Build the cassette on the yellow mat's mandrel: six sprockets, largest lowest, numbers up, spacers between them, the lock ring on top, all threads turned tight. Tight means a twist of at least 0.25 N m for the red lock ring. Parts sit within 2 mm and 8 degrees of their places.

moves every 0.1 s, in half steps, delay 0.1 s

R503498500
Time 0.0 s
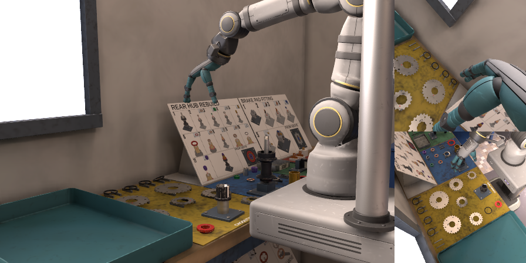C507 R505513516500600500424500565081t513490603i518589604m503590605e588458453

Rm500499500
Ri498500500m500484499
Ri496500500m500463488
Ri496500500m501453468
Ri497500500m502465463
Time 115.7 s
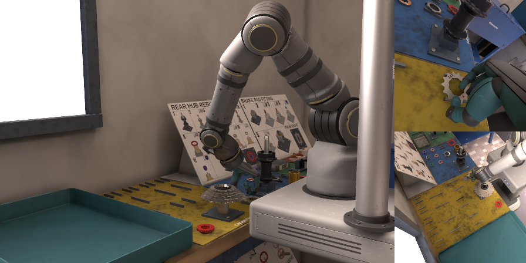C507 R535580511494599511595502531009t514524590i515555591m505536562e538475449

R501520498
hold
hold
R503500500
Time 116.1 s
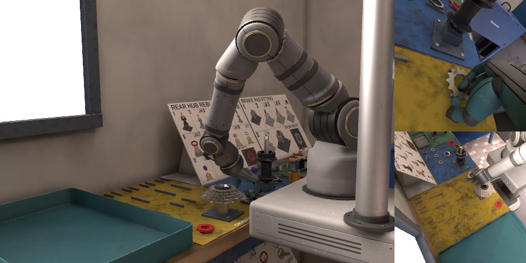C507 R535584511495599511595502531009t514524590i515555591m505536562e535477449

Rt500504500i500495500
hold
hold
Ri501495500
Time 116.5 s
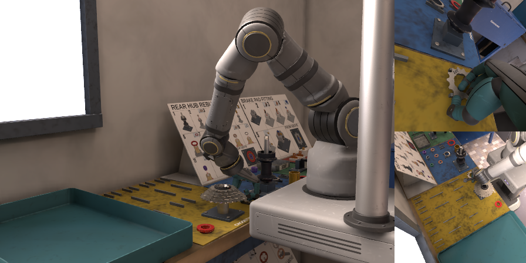C507 R535584511494599511595502531004t514527590i515551592m505536562e535477449

Rt500497500
Ri500495500
Rt501500500i500499499
Rt501504499i501498498m500500499
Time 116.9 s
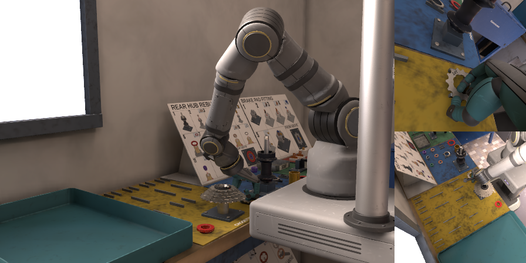C507 R535584511494599511595502531004t514525590i515546592m505536562e535477449

Rt501505498i501498498m500500497
Rt500504499
Rt500504499i500496499m500500497
R502496501t500505498i500496498m500500497
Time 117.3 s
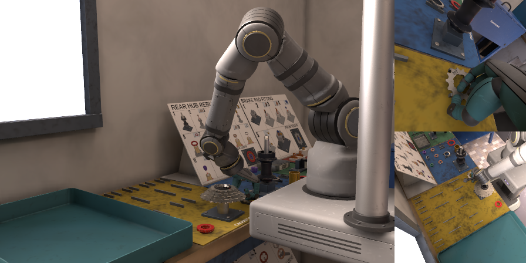C507 R535584511494599511595502531002t515527590i516547591m505537560e535477449

R502494501
R503492500t501504499m500500497
R503488500
R503484500t500504499
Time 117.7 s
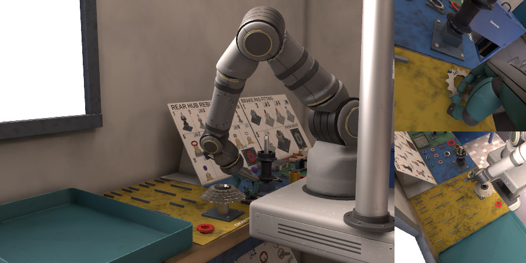C507 R535583511494599511595502531002t515527590i516546591m505537556e535477449

R503480500
R503478500t500504498
R503482500t500506498i501495498m500501499
Rt500506497
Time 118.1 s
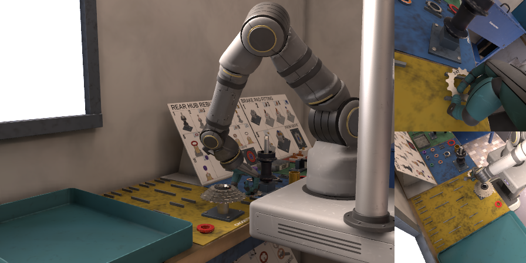C507 R535580511494599511595502531002t515528591i516546591m505537555e538475449

Rm500501498
hold
hold
R497482495499490502500
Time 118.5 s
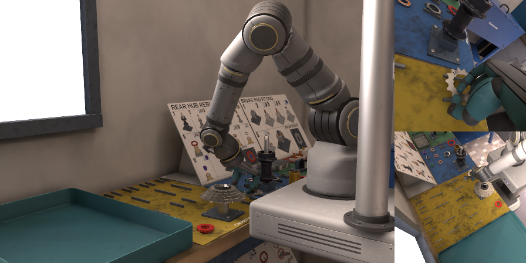C507 R535579511494599511595502531002t515528591i516546592m505538553e539474449

R493462489497478500500
R490444484496466502500
R488436480495460503500
R488434477493456505500
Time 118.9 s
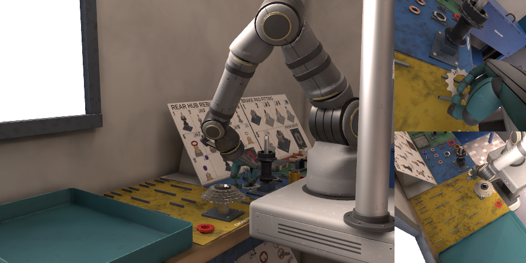C507 R534573509492599508590503543002t515528591i516546592m505538553e545470447

R486436473493456505500
R485444472495458503500
R484456469495460503500e580476507
R479460462496460505500e560496459
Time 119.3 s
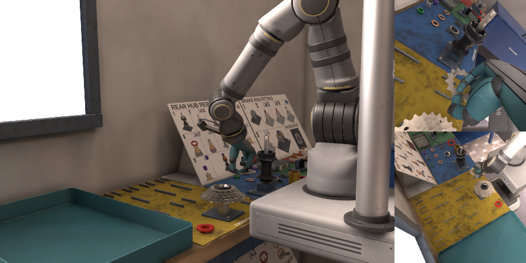C507 R530562504488599502576508564002t514528591i516546592m505538553e563460452

R473460454496458507500
R468460448497458510500
R466462446497456510500
R465464445497456510500
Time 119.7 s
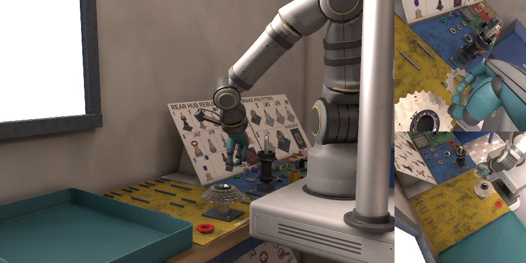C507 R526556497484599497558512581002t514528591i516546592m505538553e573460443

R465466445497456510500
R468468448497458510500
R470470452498462509500
R480478465499472507500
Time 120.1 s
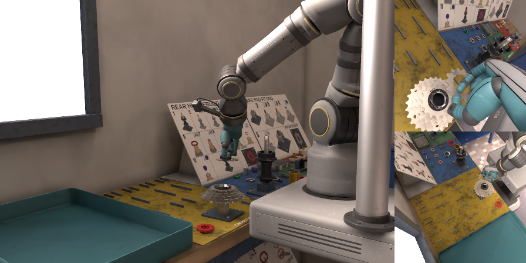C507 R519550487480598490535516592002t514528591i516546592m505538553e583463436

R490488481
hold
hold
R502500501499500502500
hold
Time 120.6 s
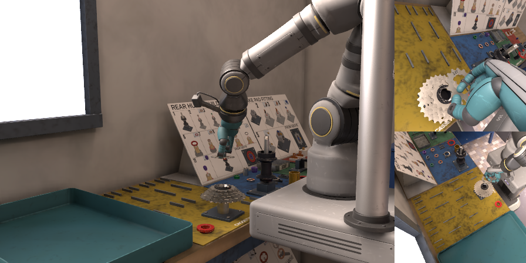C507 R517548484479597488525517595002t514528591i516546592m505538553e587464434

hold
R503500500
R503512500e500512503
R503528500e500530503
